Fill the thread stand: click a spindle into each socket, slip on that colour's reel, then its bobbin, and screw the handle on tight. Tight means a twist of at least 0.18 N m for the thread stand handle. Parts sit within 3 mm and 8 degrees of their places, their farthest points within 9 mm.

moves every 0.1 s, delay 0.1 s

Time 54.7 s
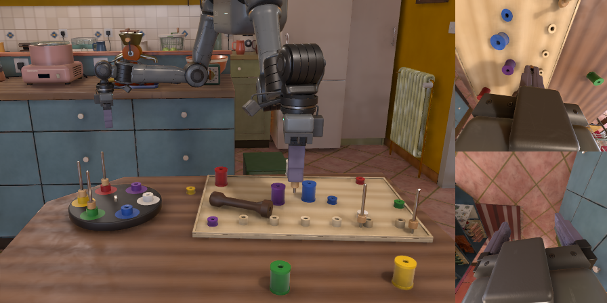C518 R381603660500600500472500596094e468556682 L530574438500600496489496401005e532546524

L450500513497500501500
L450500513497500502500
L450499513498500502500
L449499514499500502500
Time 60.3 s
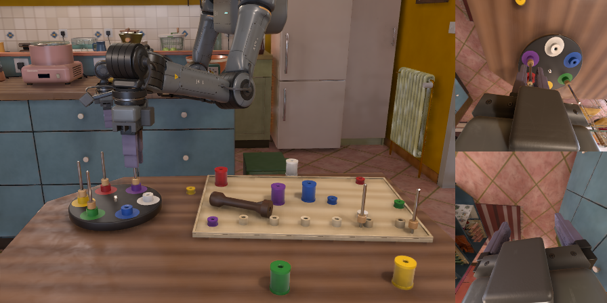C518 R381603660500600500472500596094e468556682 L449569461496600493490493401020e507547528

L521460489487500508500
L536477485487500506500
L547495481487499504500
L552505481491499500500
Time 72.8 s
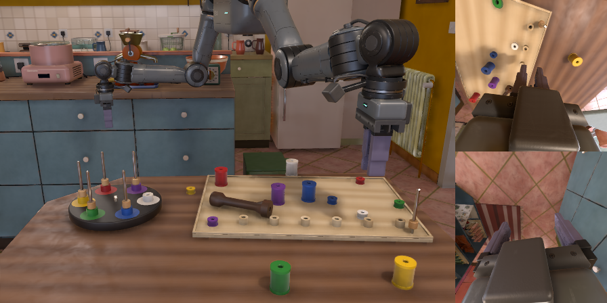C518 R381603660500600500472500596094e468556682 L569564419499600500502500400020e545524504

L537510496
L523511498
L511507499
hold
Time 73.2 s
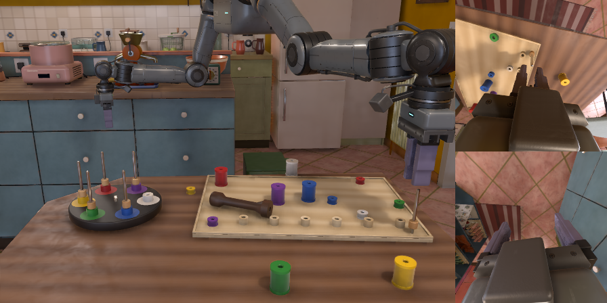C518 R381603660500600500472500596094e468556682 L583568418499600500502500400020e550519501

hold
hold
L500510500500499500500
L500519500
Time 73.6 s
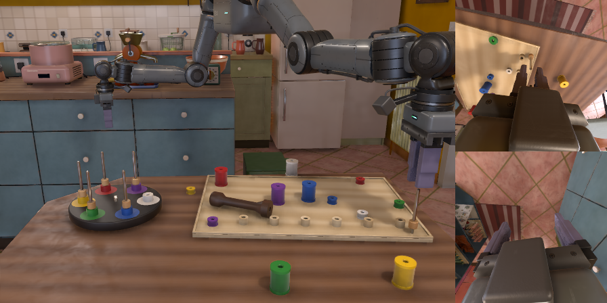C518 R381603660500600500472500596094e468556682 L583570418500600500503500400020e550519501

L500526501
L500529500e500503502
L500528500e501502501
L500524501500500500480e500499499
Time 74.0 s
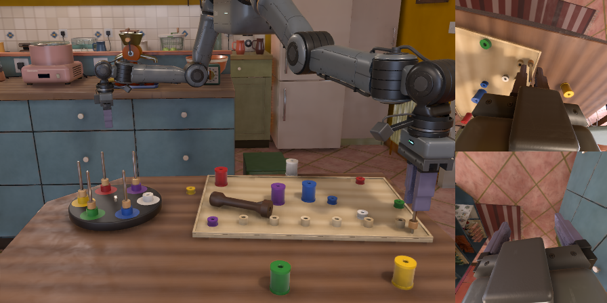C518 R381603660500600500472500596094e468556682 L583581418500600500503500400020e549520501

L500514500e499497499
L500506499
hold
hold
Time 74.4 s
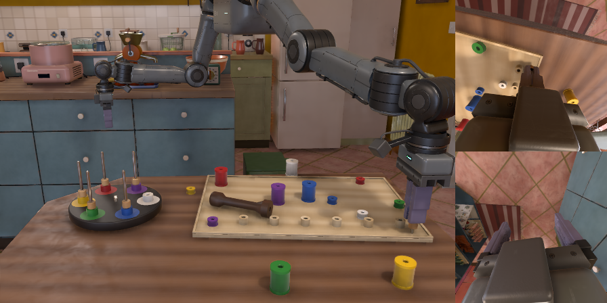C518 R381603660500600500472500596094e468556682 L583586418500600500503500400005e550518500

hold
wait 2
L499490501
L496479501
L483474503
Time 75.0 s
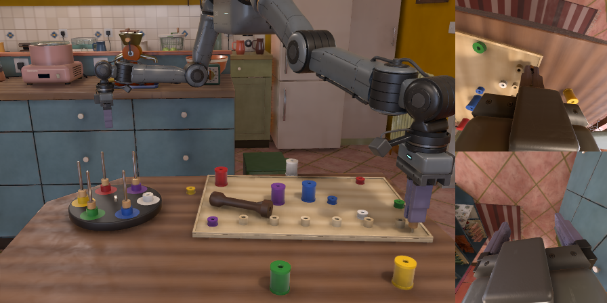C518 R381603660500600500472500596094e468556682 L583584418500600500503500400005e549519501

L467476508
L455485511
L450494512
L449498512
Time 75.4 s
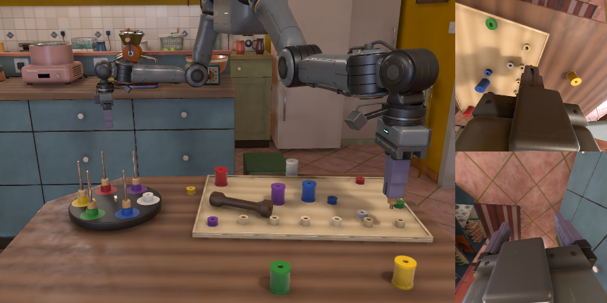C518 R381603660500600500472500596094e468556682 L568574422500600500503500400005e542532508

L449499512
L448500512
L448500511
L449500511
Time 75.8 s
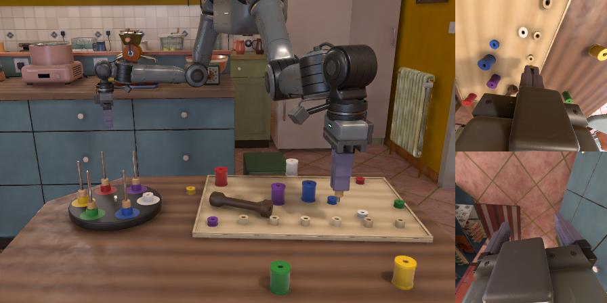C518 R381603660500600500472500596094e468556682 L545574427500600500503500400005e534539515

L450500512
L450500512
L450500511
L449499511499500500500
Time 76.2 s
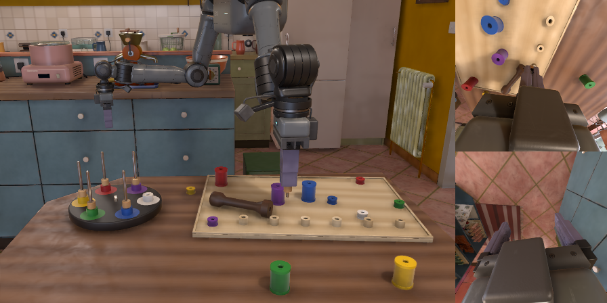C518 R381603660500600500472500596094e468556682 L523574433500600500503500400005e528543519

L449499511498500500500e482507509
L450500512499500501500e481505508
L450500511
L450499511
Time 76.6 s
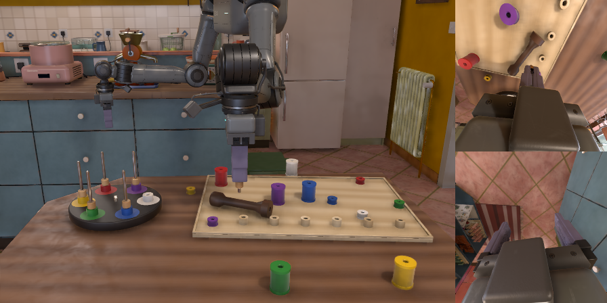C518 R381603660500600500472500596094e468556682 L500573438500600498503498400005e521545521

L449499511
L449500512
L450501512
L452502512501500500500
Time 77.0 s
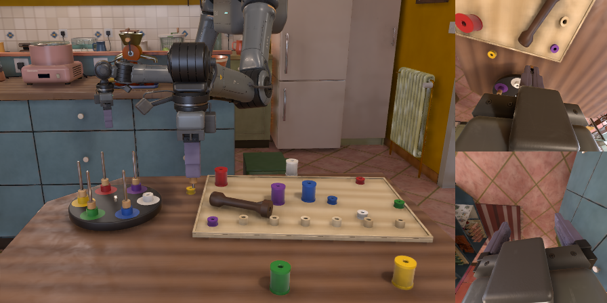C518 R381603660500600500472500596094e468556682 L477573443500600498503498400005e512544521

L455504510502500500500
L466508507
L478510505
L491507503
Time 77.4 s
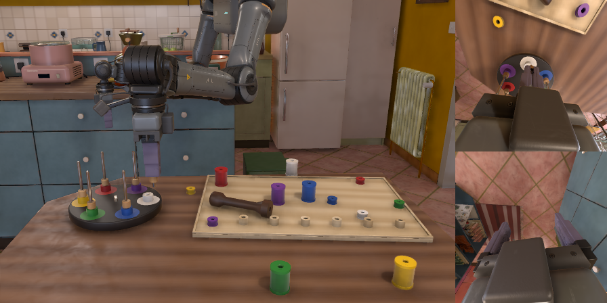C518 R380603660500600500472500596094e468556682 L461575447500600500503500400005e505542521

L498502501
hold
hold
L500505500
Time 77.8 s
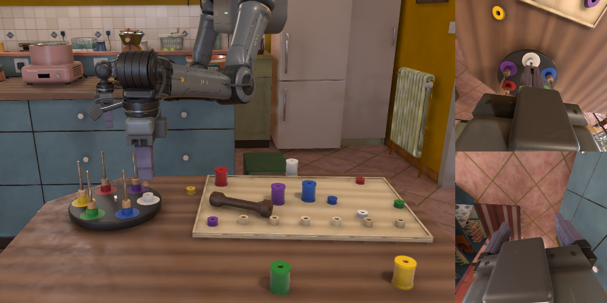C518 R381603660500600500472500596094e468556682 L459577448500600500503500400005e504542522

L501511501
L501512501
L500511500
L500510500
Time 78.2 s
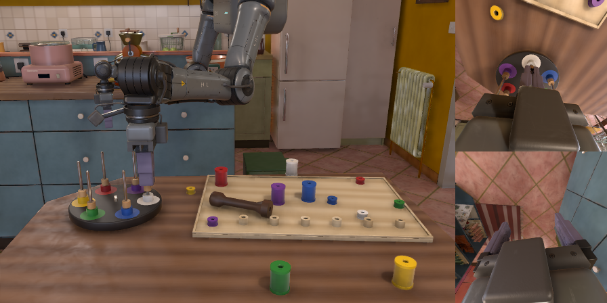C518 R381603660500600500472500596094e468556682 L459581448500600500503500400005e504543523

L501507501
L501508502
L501508502500501499500
hold
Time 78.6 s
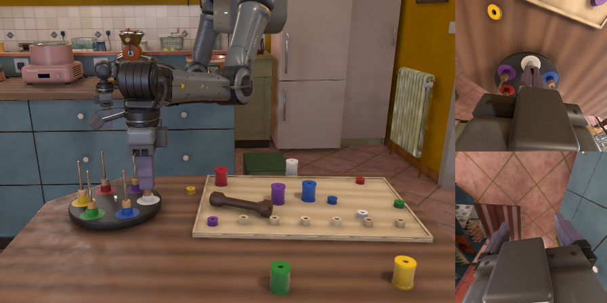C518 R381603660500600500472500596094e468556682 L459582448500600500503500400005e503543523

hold
L502513504501500499500
L503517505
L504521506501500499500
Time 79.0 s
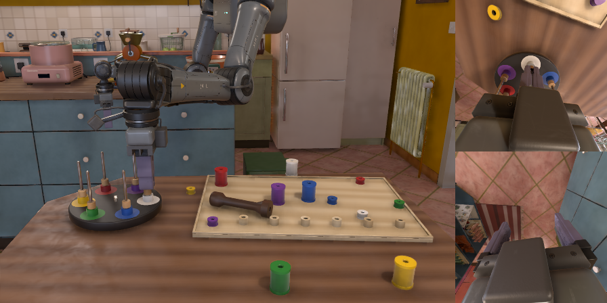C518 R381603659500600500472500596094e468556682 L459582448500600501502501400005e504543523

L504523507501500499500
L504524508
L504523507502500498500
L503516505501500499500
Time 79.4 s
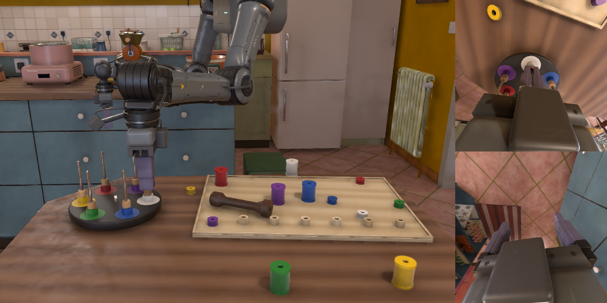C518 R380603659500600500472500596094e468556682 L459582448500600501503501400006e504543524

L501508502500500500500
L500502500500500500500
L499497498499500500500
L499496498
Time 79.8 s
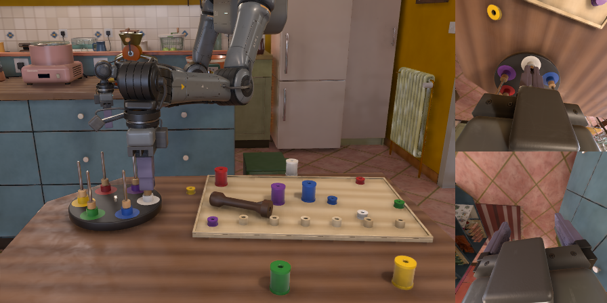C518 R381603660500600500472500596094e468556682 L459582448500600500503500400005e503543523

hold
hold
L499498499500500500515
L500500499
L500500500
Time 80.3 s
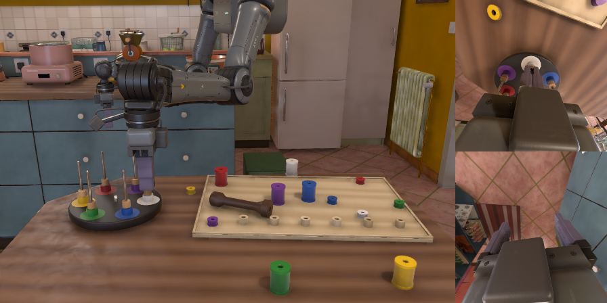C518 R381603660500600500472500596094e468556682 L459582448500600500503500400005e503543523

hold
hold
hold
hold
L500501500
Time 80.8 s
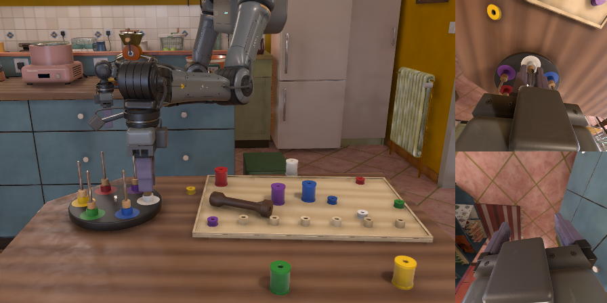C518 R381603660500600500472500596094e468556682 L459582448500600500503500400020e503543523

hold
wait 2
L500490500
L500477500499500501525
L499464498494500503500
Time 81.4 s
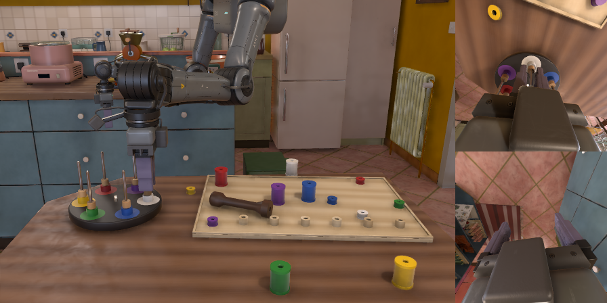C518 R381603660500600500472500596094e468556682 L459581448500600500503500400020e504542523

L501458499490499505500
L513467508489499507500
L526482518490499508500
L535496526492498508500e529525537
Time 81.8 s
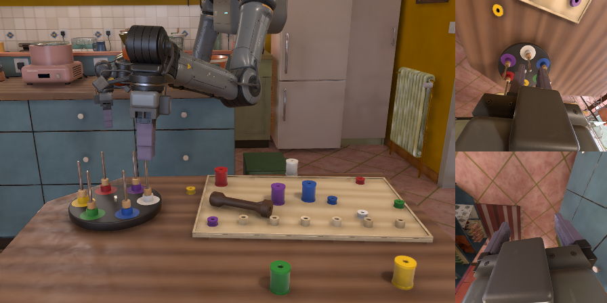C518 R380603660500600500472500596094e468556682 L460564449492599487504487401034e510545524

L538505529495497507500
L539509530498497506500
L539510529500497505500
L536513527504497503500
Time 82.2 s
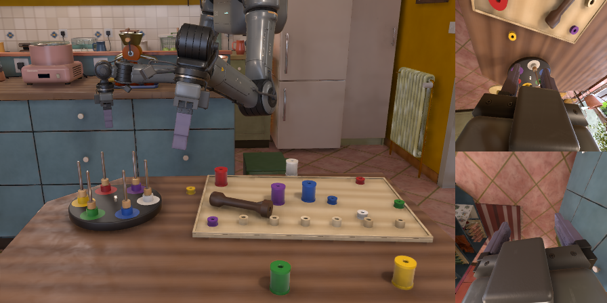C518 R381603660500600500472500596094e468556682 L479565462481596478510479403045e524556546

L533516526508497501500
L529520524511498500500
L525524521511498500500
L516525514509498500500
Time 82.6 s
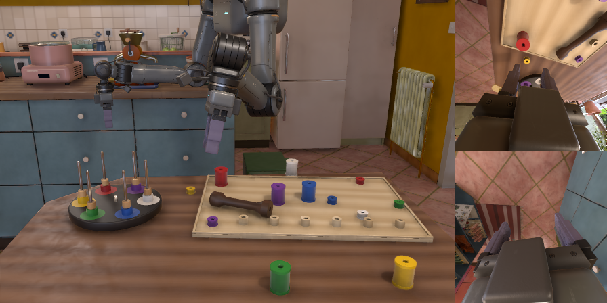C518 R381603660500600500472500596094e468556682 L493573473479597489514491401045e528558556

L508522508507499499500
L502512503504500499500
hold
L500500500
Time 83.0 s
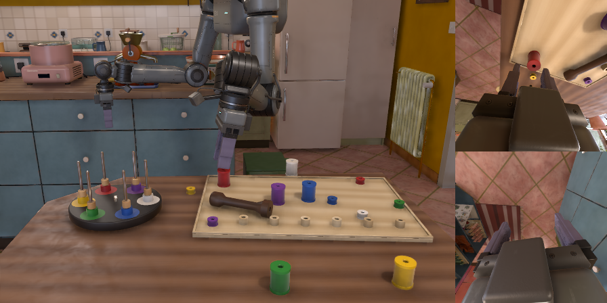C518 R381603660500600500472500596094e468556682 L496580477480598497516500401045e527559557

hold
L501499499
L503496496496501499500
L506493493491502499500
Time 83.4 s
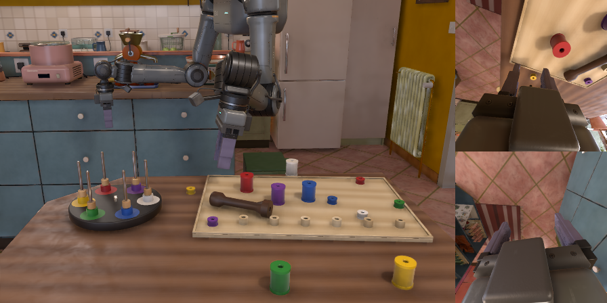C518 R381603660500600500472500596094e468556682 L497580476480598496515499401045e528559557

L509494492489502498500
L510498492490502497500
L510499492493502496500
L510500492496502496500
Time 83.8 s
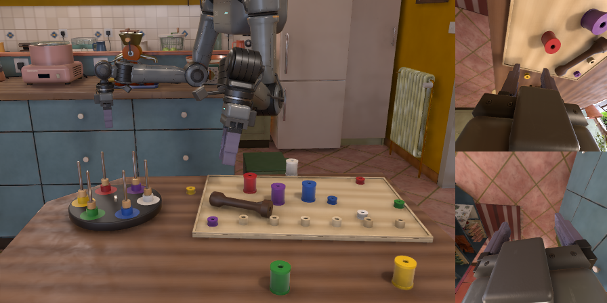C518 R381603660500600500472500596094e468556682 L500578473483597482512484402045e530559561

L511501492500502495500
L511502494503502494500
L511502495507503494500
L511503496510503493500
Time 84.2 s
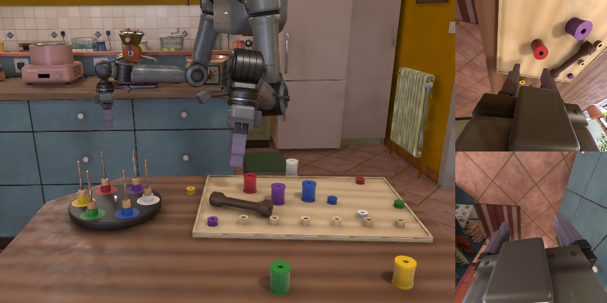C518 R381603660500600500472500596094e468556682 L505578470490598482508483402045e534558557

L509504497510502494500e500497482
L507504497508501496500e479501495
L504504499505501497500e469503504
L501503501e480502504
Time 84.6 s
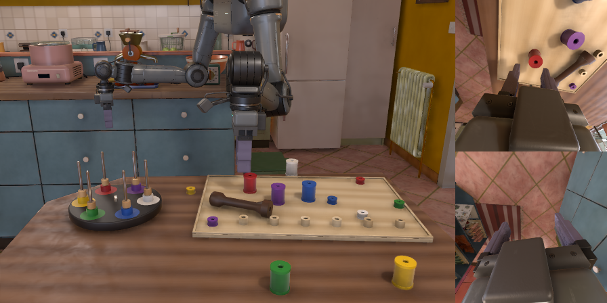C518 R381603660500600500472500596094e468556682 L509580468499600497503497400045e528558551

L500501501500500500500e494501501
L501500500
L500500499500500500500
hold
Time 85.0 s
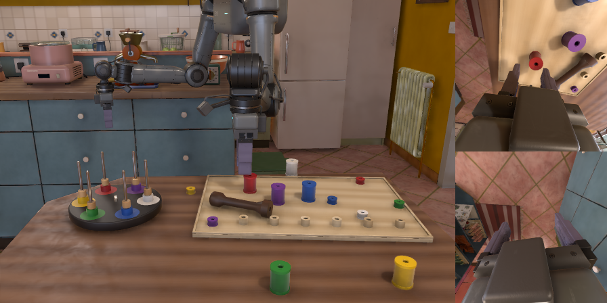C518 R381603660500600500472500596094e468556682 L509580468499600498503498400045e527558552

hold
L504499498500504500500
L507498497500508500500
L507499496500508500500e491499499
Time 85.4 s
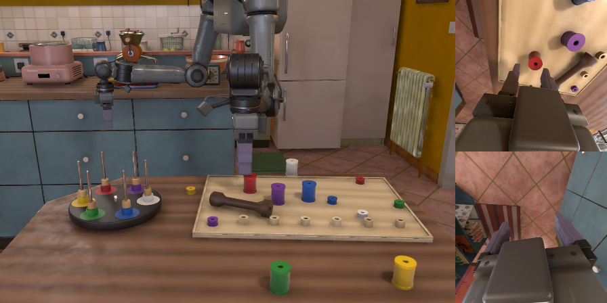C518 R381603660500600500472500596094e468556682 L510580468499600498500498400045e527558551

L506502496501508500500e486499499
L504503498501505500500e490500499
Le497500500
hold
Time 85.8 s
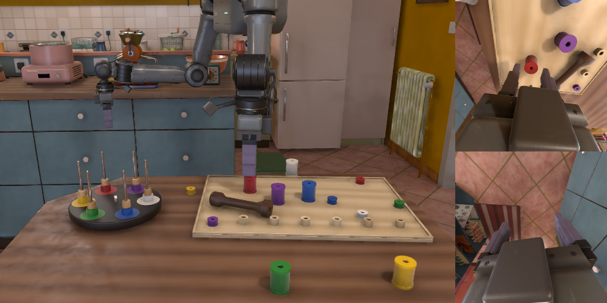C518 R381603660500600500472500596094e468556682 L512581466499600499490499401045e522558551

hold
L500509500
L500519500500500499500
L500525501
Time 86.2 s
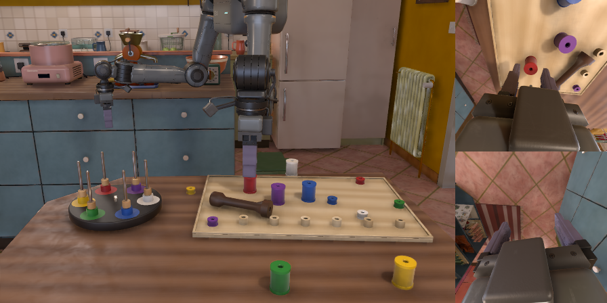C518 R381603660500600500472500596094e468556682 L512583466499600499490499401045e523558552

L500524501500500500478
L500516500
L500507499
hold
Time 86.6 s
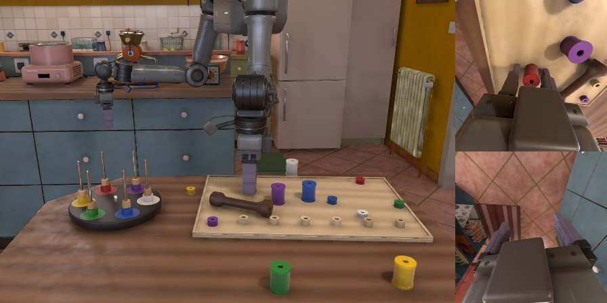C518 R381603660500600500472500596094e468556682 L512592466500600500490500401040e523558554

hold
hold
hold
hold
L499488500498500500500
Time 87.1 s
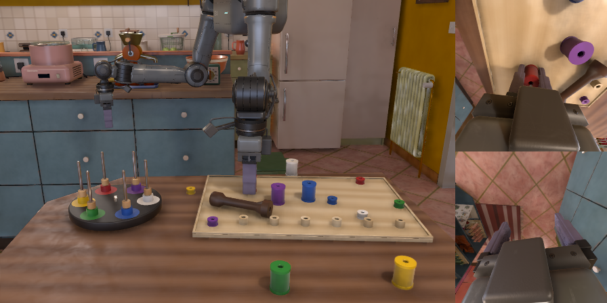C518 R381603660500600500472500596094e468556682 L512592466500600499490499401028e523558554

L495476499496500500500
L483469497494500501500
L470466495492500502500
L459470495493500503500
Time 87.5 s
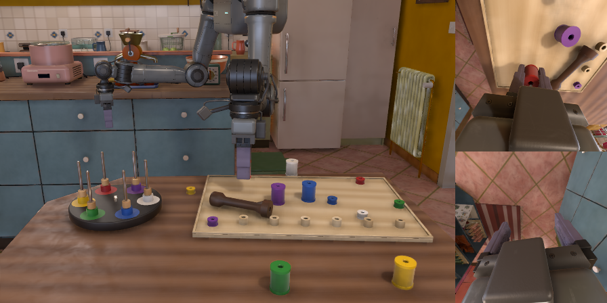C518 R381603660500600500472500596094e468556682 L507581465499600492490492401028e523558554

L453477495495500503500e487498490
L449482495496500503500
L448485495497500503500
L448486496498500503500
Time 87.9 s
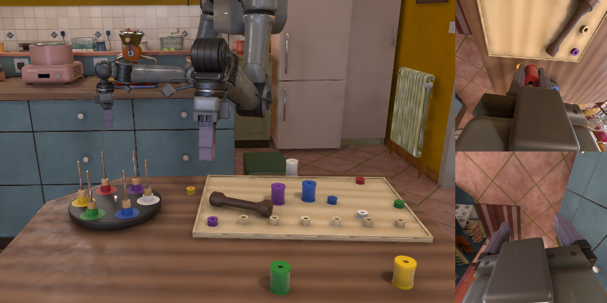C518 R381603660500600500472500596094e468556682 L486571464495599484490484402028e519557549

L448486496499501503500
L448486496500501503500
L448485496501500502500
L449485496502500501500
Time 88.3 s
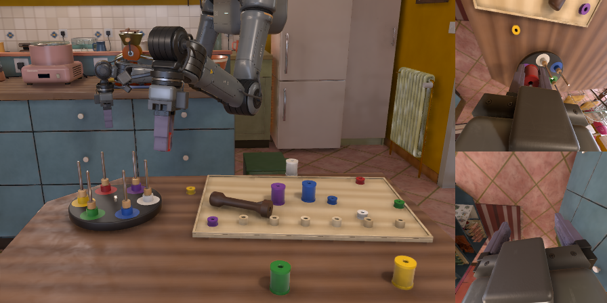C518 R381603660500600500472500596094e468556682 L460564462491598484490483402028e508552538

L449487497503500501500
L450492498507500498500
L454497499510500494500
L468504499509500494500
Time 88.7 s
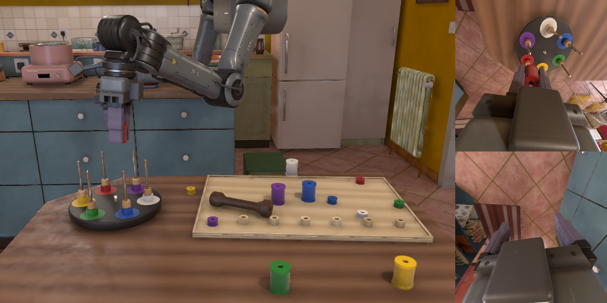C518 R381603660500600500472500596094e468556682 L440561461494599492490491401028e498545531

L482512500506500496500
L493511502503500498500
hold
hold
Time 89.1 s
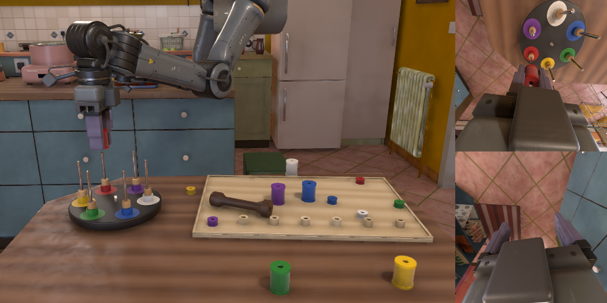C518 R381603660500600500472500596094e468556682 L433564461500600500490500401028e490539526

hold
L500505500
L500511500501501500500
L500513500
